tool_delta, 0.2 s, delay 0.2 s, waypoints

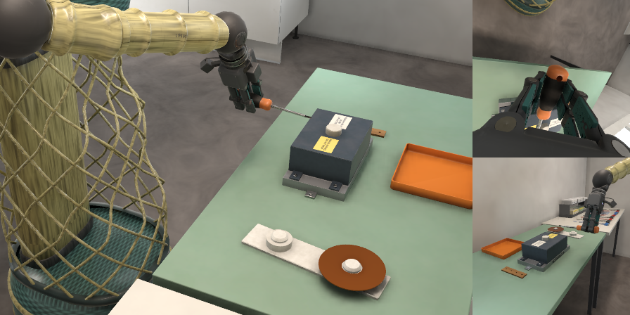R 49 718 1373, 24 88 42, 41 -48 77, 32. Camera 1701, 2 54 84, 100 -3 0

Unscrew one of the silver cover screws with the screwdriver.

R500525480463523587494
